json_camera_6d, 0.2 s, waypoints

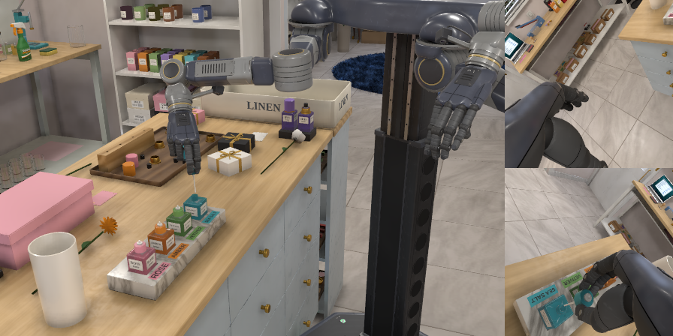R -149 -4 1405, 4 92 39, 19 37 -91, 17, tips 15 30 125, 24 62 125, 6 62 126, -10 43 56, -22 41 51. L 363 -50 1040, 3 91 41, 75 -29 59, 96, tips 15 12 123, 21 -106 124, 4 -106 125, -13 -107 122, -28 -104 102. Base. Camera 737, -3 -91 -40
{"right": {"position": [-0.149, -0.004, 1.405], "rotation": [0.981, -0.107, 0.160, 0.188, 0.374, -0.908], "gripper": 0.017, "thumb": [0.015, 0.030, 0.125], "index": [0.024, 0.062, 0.125], "middle": [0.006, 0.062, 0.126], "ring": [-0.010, 0.043, 0.056], "little": [-0.022, 0.041, 0.051]}, "left": {"position": [0.363, -0.050, 1.040], "rotation": [-0.657, -0.287, 0.697, 0.753, -0.291, 0.590], "gripper": 0.096, "thumb": [0.015, 0.012, 0.123], "index": [0.021, -0.106, 0.124], "middle": [0.004, -0.106, 0.125], "ring": [-0.013, -0.107, 0.122], "little": [-0.028, -0.104, 0.102]}, "base": [0.000, 0.000, 0.000]}

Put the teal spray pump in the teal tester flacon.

{"right": {"position": [-0.149, 0.004, 1.410], "rotation": [0.982, -0.083, 0.170, 0.189, 0.379, -0.906], "gripper": 0.002, "thumb": [0.018, 0.049, 0.119], "index": [0.022, 0.054, 0.122], "middle": [0.006, 0.052, 0.122], "ring": [-0.010, 0.043, 0.056], "little": [-0.021, 0.041, 0.051]}, "left": {"position": [0.363, -0.050, 1.040], "rotation": [-0.657, -0.288, 0.697, 0.753, -0.291, 0.590], "gripper": 0.096, "thumb": [0.015, 0.012, 0.123], "index": [0.021, -0.106, 0.124], "middle": [0.004, -0.106, 0.125], "ring": [-0.013, -0.107, 0.122], "little": [-0.028, -0.104, 0.102]}, "base": [0.000, 0.000, 0.000]}
